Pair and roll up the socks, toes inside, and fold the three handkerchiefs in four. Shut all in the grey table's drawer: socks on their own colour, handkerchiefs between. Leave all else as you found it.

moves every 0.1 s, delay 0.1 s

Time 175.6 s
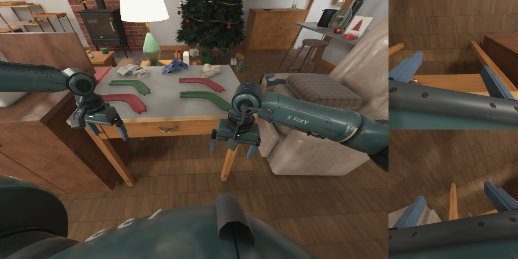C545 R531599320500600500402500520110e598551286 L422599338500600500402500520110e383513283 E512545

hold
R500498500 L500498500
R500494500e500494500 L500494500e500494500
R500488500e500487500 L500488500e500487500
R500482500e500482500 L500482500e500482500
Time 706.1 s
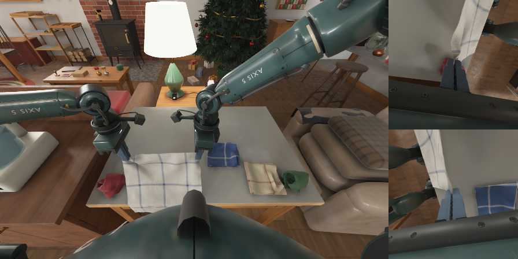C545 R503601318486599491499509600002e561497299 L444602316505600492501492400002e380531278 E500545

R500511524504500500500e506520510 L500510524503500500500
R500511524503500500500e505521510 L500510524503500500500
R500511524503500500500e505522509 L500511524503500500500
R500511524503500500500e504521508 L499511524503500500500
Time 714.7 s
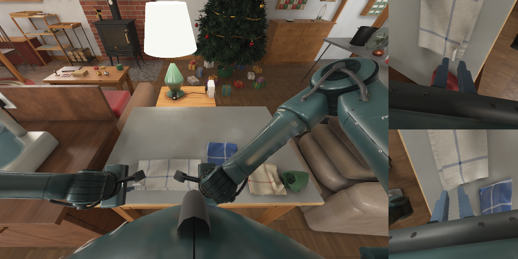C545 R506623305486590542500457590018e570533310 L445623303502590543507543410018e374547267 E500545

R513485503 L500487503500485500500
R514485504e516481494 L500489503500484500500
R515486504 L500492504500485500500
R516487505499500500500 L500496505500486500500
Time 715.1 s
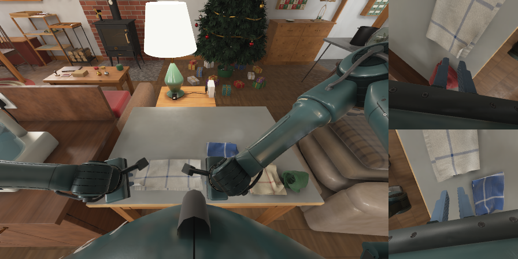C545 R512616307486590542500457590018e577526307 L445618305493590542527542414018e377547272 E500545

R516487505e525489489 L500499504499486500500e510500514
R518487506498500501500e532494486 L501500505498485500500
R519487507497499501500e538501482 L501500505497484499500
R521487509496499501500e541502479 L500501506497484498500
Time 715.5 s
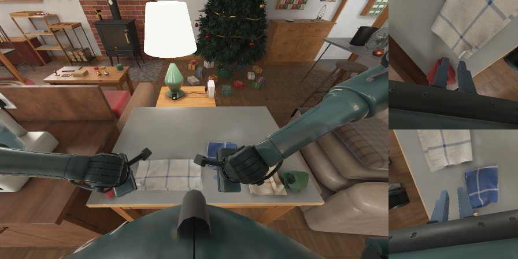C545 R520610309485590540500460592018e588521303 L445617307484591538546541421018e381547278 E500545

R522487509495499502500e541501475 L500502507496484498500
R524486510495499503500e540502471 L500502507496483497500
R525487510495499503500e536501470 L501502507495482497500
R526486511494499503500e532497469 L501501507495482496500
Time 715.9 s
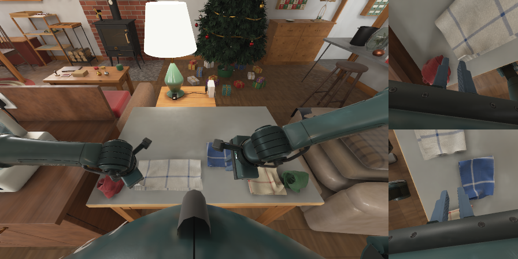C545 R530604313481593533499467594018e606522292 L445618310479594527566534433018e384548282 E500545

R526487512493498502500e528503471 L500502507495483495500
R526488512493498502500e526507472 L500502508496483495500
R527488511493498503500 L500502508496483494500
R527488511492498503500 L501503507496483494500
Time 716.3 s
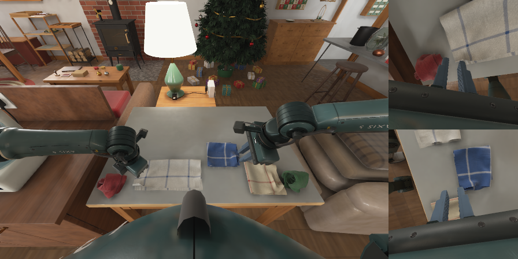C545 R541599318476595523498476597018e618523279 L445619313481597515584524451018e386548284 E500545

R525489511492497503500 L500502507496483494500
R524490511493497502500 L500502508497484493500
R524490511493498502500 L500502508498485493500
R522490510493498503500 L500502506498486494500
